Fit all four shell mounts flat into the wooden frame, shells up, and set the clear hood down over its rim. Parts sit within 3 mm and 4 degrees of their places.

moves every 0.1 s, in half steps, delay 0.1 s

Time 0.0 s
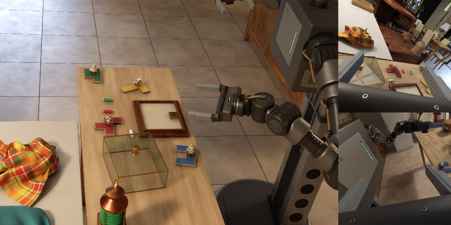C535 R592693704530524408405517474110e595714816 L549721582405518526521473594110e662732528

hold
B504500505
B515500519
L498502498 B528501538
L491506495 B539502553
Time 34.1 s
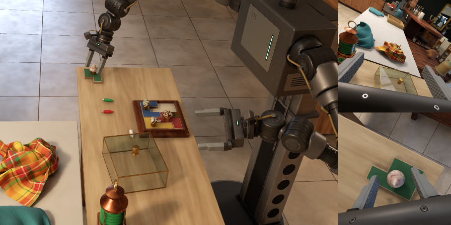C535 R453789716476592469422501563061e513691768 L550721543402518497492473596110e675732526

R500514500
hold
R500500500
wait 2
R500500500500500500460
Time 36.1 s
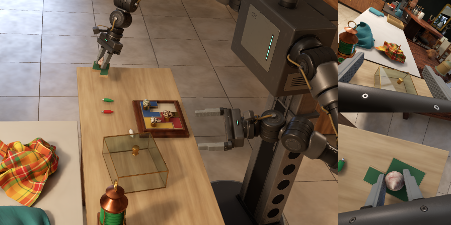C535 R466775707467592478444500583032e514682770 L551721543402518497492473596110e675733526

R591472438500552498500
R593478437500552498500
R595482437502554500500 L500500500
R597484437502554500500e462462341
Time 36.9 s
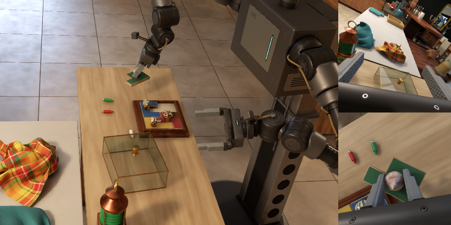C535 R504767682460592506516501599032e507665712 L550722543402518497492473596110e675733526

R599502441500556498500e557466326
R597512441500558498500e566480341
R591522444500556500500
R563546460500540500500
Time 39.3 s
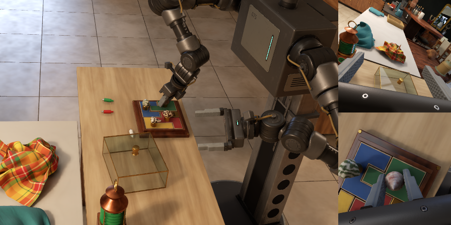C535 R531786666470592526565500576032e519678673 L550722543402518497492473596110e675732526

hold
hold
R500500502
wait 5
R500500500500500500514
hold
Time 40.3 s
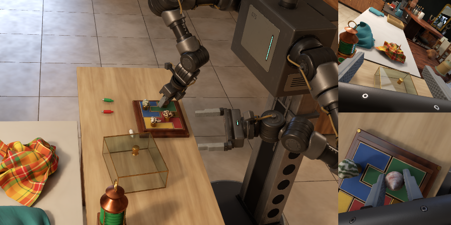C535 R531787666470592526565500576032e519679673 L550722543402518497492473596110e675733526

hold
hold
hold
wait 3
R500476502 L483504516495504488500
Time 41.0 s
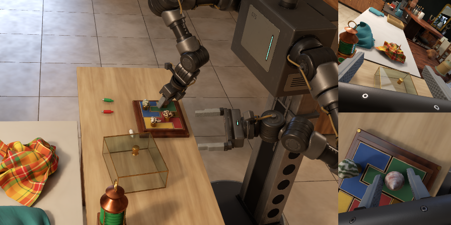C535 R531787666470592526565500576046e519679673 L550722543402518497492473596110e675733526

R500452502 L468508527492506477500
R498444502 L462510527490506473500e415424445
R496450502 L466512523490506473500e408452464
R496452502 L468512523490506475500e400470477
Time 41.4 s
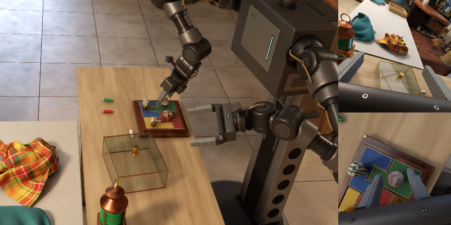C535 R531777667470592526565500576046e519670675 L543724548406535499492481598110e659720516

R498452502500498500500 L468510525492506477500
R487450507500496500500 L459514532492510473491
R462446522500492500500 L445518541487514465500e334480509
R439444534500488500500 L432524552484516457466e317454518
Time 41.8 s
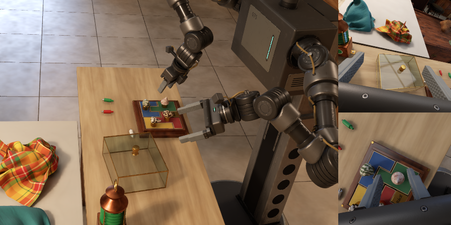C535 R527766668469592525563500578046e519660681 L535727554415552502496488599105e633717515

R422452545500482500500 L423532561484518453500e328416526
R412464550500480500500 L425536559484520451464e356394529
R408474552500478500500 L431546556486522453500e371408544
R404478553500478500500 L434556552488522455489e381428557
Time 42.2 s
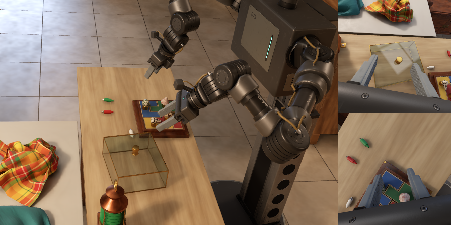C535 R510758678466592520552500586046e513652701 L520735566437578506508498600054e602699521

R403484555500478500500 L442568545490518461500e399452559
R404488553500478502500 L453568534493514470500e428466549
R416492548500480502500 L472560521496510482500e460480530
R431494538500482502500e489522583 L487544509499506490500e481488516
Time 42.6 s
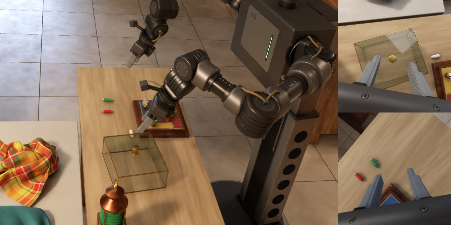C535 R490755688463592515538500592046e510651722 L509749573457590508518500598052e586691531

R450496527500488502500e492528565 L498524500e494496505
R466498519500492500500
R479498510
R492502505500498500500 L500500500
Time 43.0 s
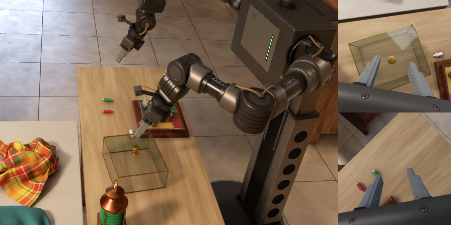C535 R482755693463592512532500595046e509655732 L509752573459591508519500598052e585691531

R500500500
hold
hold
hold
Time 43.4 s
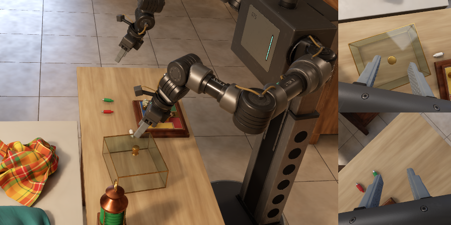C535 R482755693462592512532500595046e509655732 L509752573459591508519500598052e585691531

hold
R500500498
hold
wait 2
L500512500e500498500
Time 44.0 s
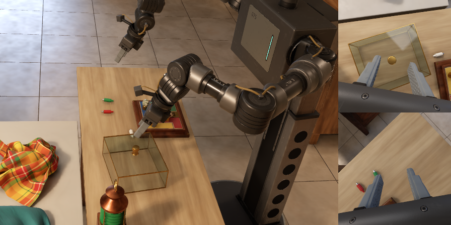C535 R482755692462592512532500595046e509655732 L509752573459591508519500598052e585691531

L498528500e500498500
L496546500e498510502
L496556500
L496560502
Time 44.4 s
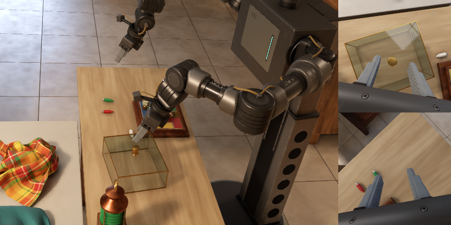C535 R482755692462592512532500595046e509655732 L508760573459591508519500598052e585693531

L496558502
L496550500
L498542500
L498530502
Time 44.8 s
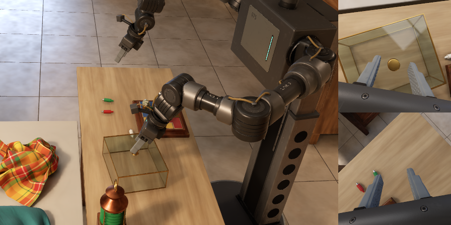C535 R482755692462592512532500595046e509655732 L508771574459591508519500598052e585700532

L498522502
L498514500
L500506500
hold
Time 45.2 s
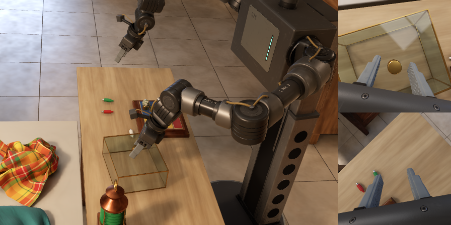C535 R482755692462592512532500595046e509655732 L507774574459591508519500598052e584702533

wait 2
L500498500500500500460
L500498500500500500460
L500498500500500500460
L500500500500500500461
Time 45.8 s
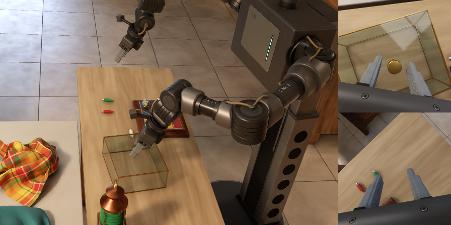C535 R482755692462592512532500595046e509655732 L507774574459591508519500598032e584702533

hold
hold
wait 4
L500476500
L503448506
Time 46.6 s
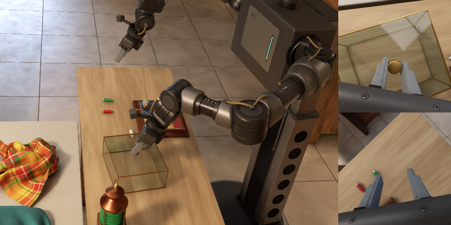C535 R482755692462592512532500595046e509655732 L507774574459591508519500598023e584701533

L507422530500502500500
L515416557500504500500
L522424586500506500500e468438525
L527442602500506500500e459426538
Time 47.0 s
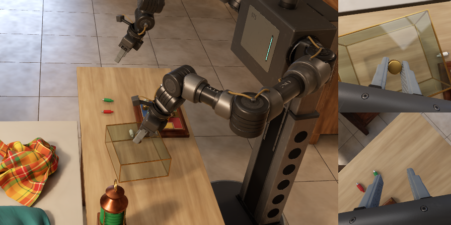C535 R482755692462592512532500595046e509655732 L509759581459591509521500598023e580691535

L530460610498506500500e454428550
L530468612500506500500e453438558
L530476614500506500500e452448567
L530476616500506500500e451450577
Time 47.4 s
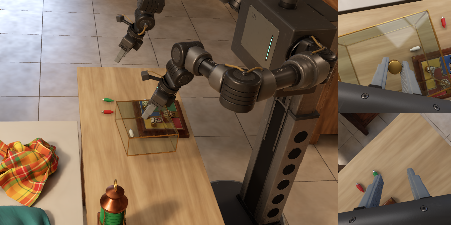C535 R482755692462592512532500595046e509655732 L515751604460591510524500597023e571678547

L533484618500508498500e452446589
L532488616500508498500e456456590
L532494616500506500500e457474598
L532500614500506500500e461484602
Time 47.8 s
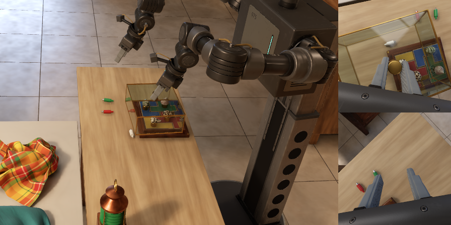C535 R482755692462592512532500595046e509655732 L521749627461591511529501596023e561670566

L532508614500508500500e468474609
R502498500 L530520606e473482605
L520544570500504500500e478516572
L509564533
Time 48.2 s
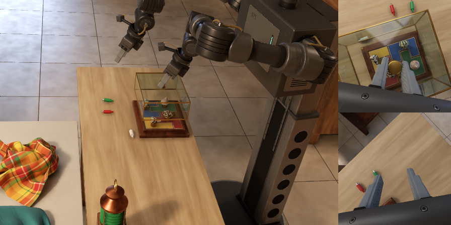C535 R482755692462592512532500595046e509655732 L527752650461591513532501595023e554668586

L503562506
L502546496
L502524496
hold
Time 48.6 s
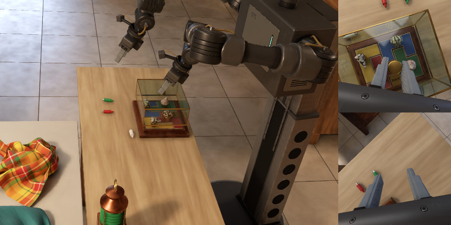C535 R482755692462592512532500595046e509655732 L527764652462591513533500594023e553677587

hold
hold
hold
hold
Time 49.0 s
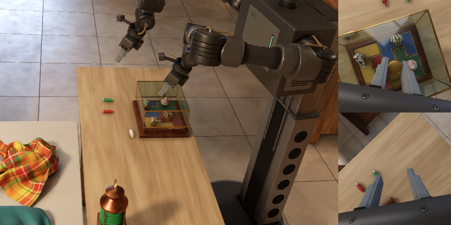C535 R482755692462592512532500595046e509655732 L527764652461591513533501594023e553677587

L500498500
L498500500500502498500
L496504500500502496500
L496506498
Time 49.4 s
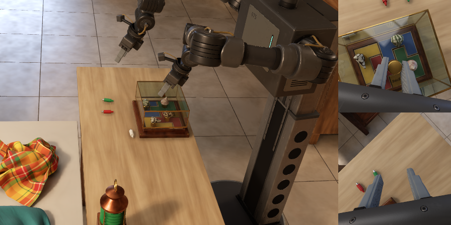C535 R482755692462592512532500595046e509655732 L527765652463592513534500594023e553677587

L498506498
L502504498
L506502497
L506500497
